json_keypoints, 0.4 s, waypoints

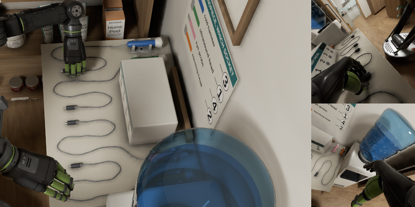R 426 3 377, 0 0 -100, 100 0 0, 96, tips 15 -12 123, 21 106 124, 4 106 125, -13 107 122, -28 104 102. L 359 572 15, -5 -5 -100, -26 97 -3, 26, tips 15 -26 124, 21 -67 126, 4 -67 126, -12 -68 122, -28 -70 109. Base. Camera 598 -342 1309, 6 53 -84, 99 8 12
{"right": {"points": [426.5, 2.8, 497.0, 368.3, 2.8, 377.1, 484.3, 2.7, 376.9], "thumb": [15.0, -12.0, 123.1], "index": [21.1, 105.6, 124.2], "middle": [4.0, 106.3, 125.3], "ring": [-12.5, 106.7, 121.6], "little": [-28.1, 104.4, 102.2]}, "left": {"points": [365.2, 577.5, 134.9, 352.7, 594.2, 14.5, 364.7, 549.6, 15.9], "thumb": [14.7, -26.0, 124.4], "index": [20.9, -67.0, 125.8], "middle": [4.1, -67.4, 125.5], "ring": [-12.4, -68.0, 121.7], "little": [-27.6, -70.1, 109.2]}, "base": [0.0, 0.0, 0.000]}

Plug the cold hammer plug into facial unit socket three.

{"right": {"points": [426.4, 3.8, 496.9, 368.3, 3.8, 376.9, 484.3, 3.7, 376.8]}, "left": {"points": [365.9, 575.6, 134.0, 354.7, 590.7, 13.7, 365.2, 550.2, 14.9], "thumb": [15.2, -30.0, 123.9], "index": [21.0, -63.5, 125.3], "middle": [4.1, -65.9, 125.0], "ring": [-12.4, -63.0, 121.7], "little": [-27.6, -64.6, 109.2]}, "base": [-0.2, -0.2, 0.000]}
